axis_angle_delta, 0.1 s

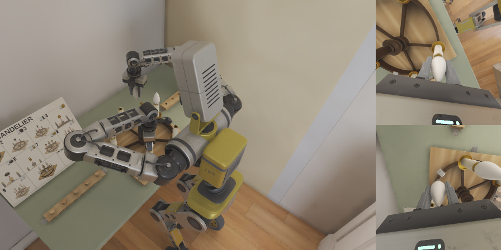R 517 -100 199, 0 0 -100, -94 -34 0, 33. L 241 94 185, 0 0 -100, -71 71 0, 32. Base. Camera -284 627 1147, 36 -57 -74, -79 -61 8

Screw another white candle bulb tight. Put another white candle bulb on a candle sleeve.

right position: 0.7 4.9 1.0; rotation: 0.79 -0.59 0.17 0.2; gripper: 2.3
left position: -0.1 -0.1 -0.1; rotation: -0.01 -0.01 -1.00 26.1; gripper: 0.0
base: 0.0 0.0 0.0
